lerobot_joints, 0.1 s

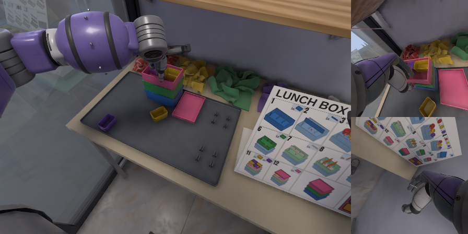R joints -13 147 23 132 114 -78 71, 261 -272 281, -79 -26 -55, 60 -48 -64, 46, tips 15 16 124, 21 78 125, 4 78 125, -12 79 122. L joints 88 56 -76 109 38 -85 87, 538 266 180, 2 -1 -100, -85 -53 -2, 18, tips 15 -30 124, 24 -63 126, 7 -63 126, -10 -40 66. Torso joints 469. Base. Head 24 54. Camera 135 30 567, 54 24 -81, 41 -91 0
{"right_j1.pos": -12.7, "right_j2.pos": 146.7, "right_j3.pos": 22.7, "right_j4.pos": 131.8, "right_j5.pos": 113.9, "right_j6.pos": -78.4, "right_j7.pos": 71.0, "right_grip.pos": 48, "right_thumb_x.pos": 15.1, "right_thumb_y.pos": 16.4, "right_thumb_z.pos": 123.8, "right_index_x.pos": 21.0, "right_index_y.pos": 77.6, "right_index_z.pos": 125.4, "right_middle_x.pos": 4.1, "right_middle_y.pos": 77.7, "right_middle_z.pos": 125.0, "right_ring_x.pos": -12.4, "right_ring_y.pos": 78.6, "right_ring_z.pos": 121.8, "left_j1.pos": 88.3, "left_j2.pos": 55.7, "left_j3.pos": -76.2, "left_j4.pos": 109.3, "left_j5.pos": 38.3, "left_j6.pos": -84.7, "left_j7.pos": 86.8, "left_grip.pos": 19, "left_thumb_x.pos": 14.5, "left_thumb_y.pos": -29.8, "left_thumb_z.pos": 124.4, "left_index_x.pos": 24.2, "left_index_y.pos": -63.2, "left_index_z.pos": 125.5, "left_middle_x.pos": 6.7, "left_middle_y.pos": -63.3, "left_middle_z.pos": 125.6, "left_ring_x.pos": -9.8, "left_ring_y.pos": -40.1, "left_ring_z.pos": 65.7, "t1.pos": 468.6, "forward.pos": 0.0, "left.pos": 0.0, "turn_left.pos": 0.0, "pan.pos": 24.0, "tilt.pos": 54.0}

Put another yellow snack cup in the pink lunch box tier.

{"right_j1.pos": -12.7, "right_j2.pos": 146.7, "right_j3.pos": 22.7, "right_j4.pos": 131.8, "right_j5.pos": 113.9, "right_j6.pos": -78.4, "right_j7.pos": 71.0, "right_grip.pos": 48, "right_thumb_x.pos": 15.0, "right_thumb_y.pos": 16.7, "right_thumb_z.pos": 124.3, "right_index_x.pos": 20.9, "right_index_y.pos": 77.8, "right_index_z.pos": 125.4, "right_middle_x.pos": 4.0, "right_middle_y.pos": 77.6, "right_middle_z.pos": 125.1, "right_ring_x.pos": -12.5, "right_ring_y.pos": 78.7, "right_ring_z.pos": 121.7, "left_j1.pos": 86.6, "left_j2.pos": 54.6, "left_j3.pos": -75.6, "left_j4.pos": 109.8, "left_j5.pos": 38.8, "left_j6.pos": -91.3, "left_j7.pos": 94.3, "left_grip.pos": 19, "left_thumb_x.pos": 14.7, "left_thumb_y.pos": -29.8, "left_thumb_z.pos": 124.4, "left_index_x.pos": 24.2, "left_index_y.pos": -63.2, "left_index_z.pos": 125.5, "left_middle_x.pos": 6.7, "left_middle_y.pos": -63.4, "left_middle_z.pos": 125.6, "left_ring_x.pos": -9.8, "left_ring_y.pos": -40.4, "left_ring_z.pos": 65.1, "t1.pos": 468.5, "forward.pos": 0.0, "left.pos": -0.1, "turn_left.pos": 0.0, "pan.pos": 24.0, "tilt.pos": 54.0}
